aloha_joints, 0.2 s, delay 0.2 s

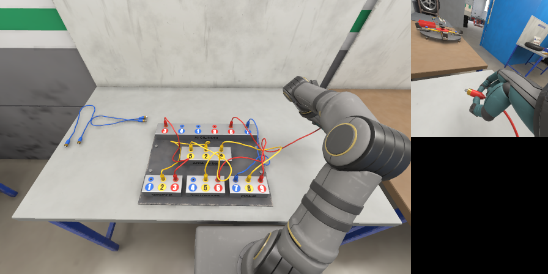R joints 41 33 35 88 116 -83 -20, 477 -265 152, 32 -37 -87, -76 -65 0, 4, tips 14 26 90, 15 47 92, 5 38 53. Torso joints 524. Base. Head 0 50. Camera 17 158 652, 64 0 -77, 0 -100 0
[0.723, 0.571, 0.609, 1.539, 2.017, -1.440, -0.341, 0.05, 0.014, 0.026, 0.090, 0.015, 0.047, 0.092, 0.005, 0.038, 0.053, 0.524, 0.000, 0.000, 0.000, 0.001, 0.873]

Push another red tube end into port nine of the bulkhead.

[0.759, 0.588, 0.713, 1.343, 2.013, -1.326, -0.942, 0.00, 0.015, 0.035, 0.088, 0.016, 0.039, 0.088, 0.005, 0.038, 0.053, 0.524, 0.000, 0.000, 0.000, 0.000, 0.873]
